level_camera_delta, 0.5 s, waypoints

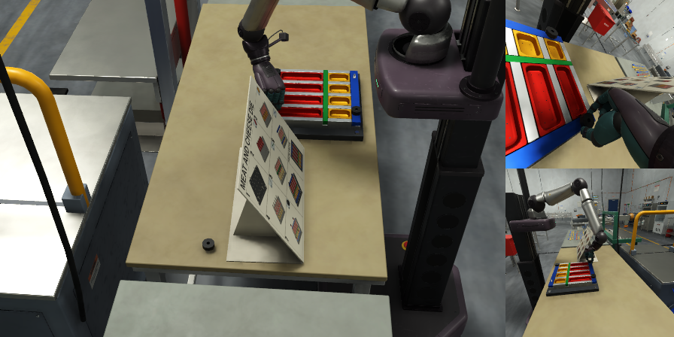R 24 1134 1438, -7 100 -6, 54 -1 -84, 13, tips 13 27 124, 15 65 125, 7 45 62, -11 43 56, -22 42 51. Base. Camera 2058, -2 70 72, 100 3 0

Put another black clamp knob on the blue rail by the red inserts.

R500501501500500500512t501493500i500509500m499499507r500499504l500499504
